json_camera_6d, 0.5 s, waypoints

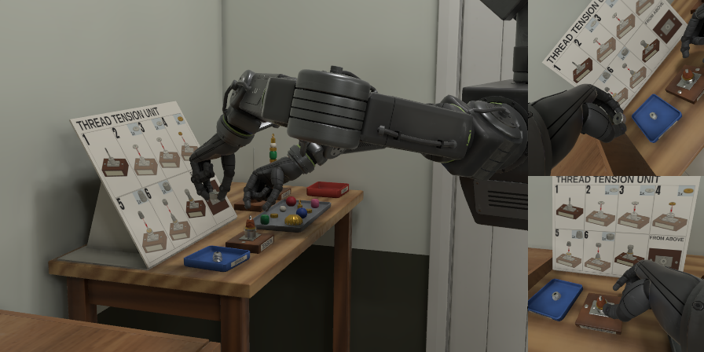R -13 57 1530, -32 86 -39, -86 -9 50, 16, tips 13 19 104, 12 60 105, 5 37 62, -8 33 56, -18 33 50. L -85 32 1344, 0 98 18, 83 10 -55, 13, tips 12 -27 103, 20 -54 105, 5 -53 104, -8 -36 47, -18 -35 43. Base. Camera 409, 0 -98 -18
{"right": {"position": [-0.013, 0.057, 1.530], "rotation": [-0.399, -0.498, -0.770, -0.860, -0.090, 0.503], "gripper": 0.016, "thumb": [0.013, 0.019, 0.104], "index": [0.012, 0.060, 0.105], "middle": [0.005, 0.037, 0.062], "ring": [-0.008, 0.033, 0.056], "little": [-0.018, 0.033, 0.050]}, "left": {"position": [-0.085, 0.032, 1.344], "rotation": [0.560, -0.150, 0.815, 0.829, 0.097, -0.551], "gripper": 0.013, "thumb": [0.012, -0.027, 0.103], "index": [0.020, -0.054, 0.105], "middle": [0.005, -0.053, 0.104], "ring": [-0.008, -0.036, 0.047], "little": [-0.018, -0.035, 0.043]}, "base": [0.000, 0.000, 0.000]}

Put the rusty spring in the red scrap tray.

{"right": {"position": [-0.024, 0.086, 1.517], "rotation": [-0.400, -0.498, -0.770, -0.859, -0.089, 0.504], "gripper": 0.017, "thumb": [0.012, 0.019, 0.104], "index": [0.012, 0.060, 0.105], "middle": [0.005, 0.037, 0.062], "ring": [-0.009, 0.033, 0.056], "little": [-0.018, 0.033, 0.050]}, "left": {"position": [-0.085, 0.032, 1.344], "rotation": [0.560, -0.150, 0.815, 0.829, 0.097, -0.551], "gripper": 0.000, "thumb": [0.014, -0.043, 0.098], "index": [0.018, -0.045, 0.102], "middle": [0.005, -0.047, 0.102], "ring": [-0.009, -0.035, 0.047], "little": [-0.018, -0.035, 0.043]}, "base": [0.000, 0.000, 0.000]}
